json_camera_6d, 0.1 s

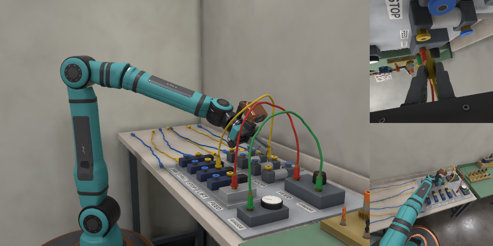R 268 88 1157, 64 57 -52, 71 -16 69, 15. Camera 453, -2 -98 -21
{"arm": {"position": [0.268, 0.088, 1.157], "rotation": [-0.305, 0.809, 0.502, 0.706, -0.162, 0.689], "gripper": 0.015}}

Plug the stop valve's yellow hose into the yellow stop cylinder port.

{"arm": {"position": [0.269, 0.098, 1.154], "rotation": [-0.304, 0.810, 0.501, 0.707, -0.161, 0.689], "gripper": 0.000}}
